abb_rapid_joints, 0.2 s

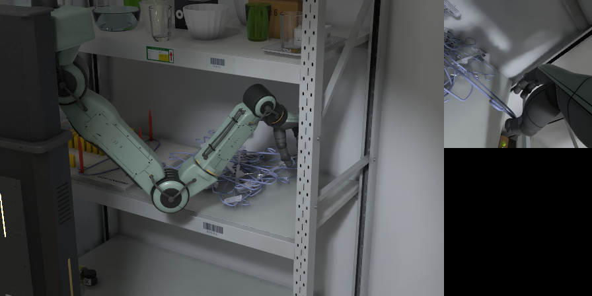R joints 56 32 109 26 -97 -32, 519 -456 182, 17 -19 -97, 96 -19 21, 60, tips 19 16 148, 31 96 150, 8 96 150, -14 48 79. Torso joints 498. Base. Camera -1274 -1101 901, 84 41 -35, 44 -90 -1
MoveAbsJ [55.8,32.4,108.8,26.4,-96.7,-32.5], vmax, fine, tool0;
g_MoveTo 60.4;
Set_thumb [19.2,16.3,148.3];
Set_index [31.2,96.0,149.8];
Set_middle [8.1,95.7,149.7];
Set_ring [-13.7,48.3,79.2];
Set_torso [497.6];
Set_base [0.0,0.0,0.0];

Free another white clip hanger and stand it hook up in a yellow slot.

MoveAbsJ [60.1,32.3,108.2,41.0,-101.3,-33.1], vmax, fine, tool0;
g_MoveTo 60.2;
Set_thumb [19.6,16.5,148.3];
Set_index [31.2,96.6,149.7];
Set_middle [7.8,96.2,149.7];
Set_ring [-13.7,48.1,78.8];
